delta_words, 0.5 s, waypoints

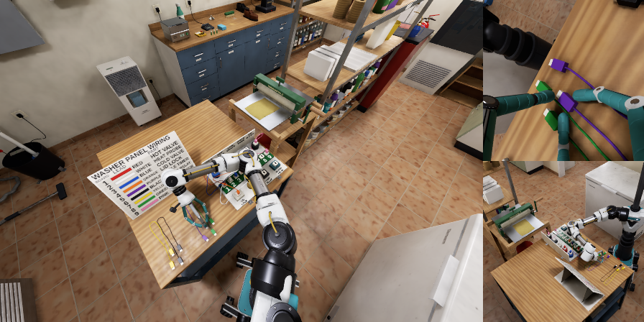R -188 881 206, 47 70 -54, -46 71 53, 28, tips 0 -20 199, 18 10 199, -18 10 200. Base. Head -71 56. Camera 901, 0 83 56, 100 0 0

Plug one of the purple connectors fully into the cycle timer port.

R down 9 cw 1 close 17t500510500i493496501m508495500 B500500500
